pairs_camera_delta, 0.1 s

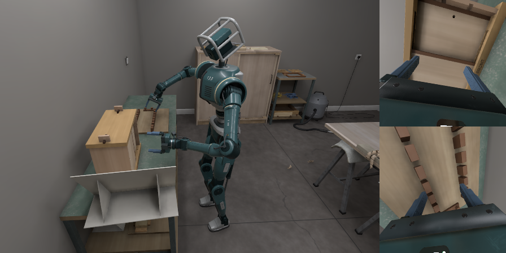R -326 -155 1757, -47 77 44, -88 -39 -26, 80. L -237 93 1231, -100 -5 5, -3 88 48, 110. Base. Camera 840, 0 -87 -49

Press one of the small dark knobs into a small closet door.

R: position x=-11 y=-20 z=+45 rotation rx=+0.1 ry=+3.4 rz=-7.1 grip=-1 | L: position x=+0 y=+0 z=+0 | base forward=+0 left=+0 turn_left=+0.0
